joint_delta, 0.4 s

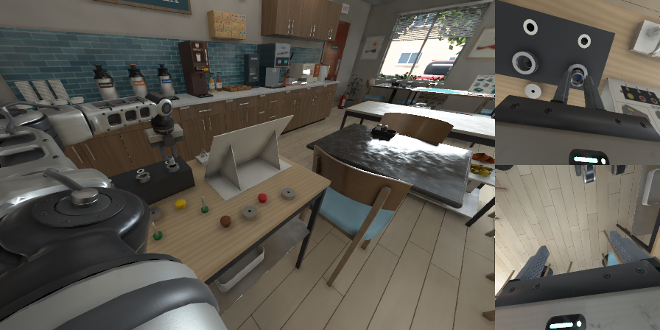R joints -6 137 42 99 -36 105 -142, 311 -257 445, 0 0 -100, 0 100 0, 110. L joints 69 107 -71 84 83 -83 -114, 252 690 164, 1 25 -97, 100 -6 -1, 24. Torso joints 386. Base. Head 48 32. Camera 100 66 481, 57 63 -54, 74 -67 0

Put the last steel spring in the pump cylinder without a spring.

L489494469497504542510490 B500500500 E499500
